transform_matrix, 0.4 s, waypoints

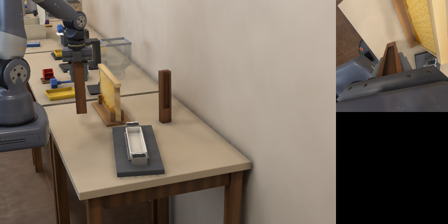R 318 153 185, 1 0 -100, 99 -16 1, 40. Base. Camera 34 -1810 777, 29 89 -35, 95 -31 -1
matrix: 0.158 0.987 0.009 0.318 0.987 -0.158 -0.005 0.153 -0.004 0.010 -1.000 0.185; gripper: 0.040
base: 0.000 0.000 0.000

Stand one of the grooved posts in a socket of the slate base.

matrix: 0.167 0.986 0.006 0.353 0.986 -0.167 0.001 0.004 0.002 0.006 -1.000 0.200; gripper: 0.030
base: 0.000 0.000 -0.001
